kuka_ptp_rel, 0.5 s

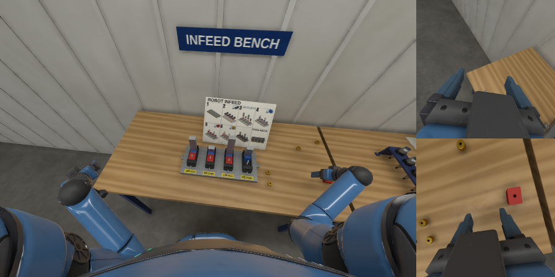R joints 56 15 89 16 -88 -39, 415 -602 93, 38 -7 -92, -26 -96 -4, 62. L joints 43 -10 138 0 -75 4, 393 507 265, 59 55 -60, 71 -70 5, 94. Torso joints 783. Base. Camera 105 -2 851, 61 -2 -80, -3 -100 0

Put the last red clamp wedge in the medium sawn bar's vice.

R: PTP_REL {A1 5.48, A2 8.86, A3 -17.08, A4 1.91, A5 8.57, A6 -7.52}
L: PTP_REL {A1 0.10, A2 0.07, A3 -0.13, A4 0.10, A5 0.02, A6 -0.07}
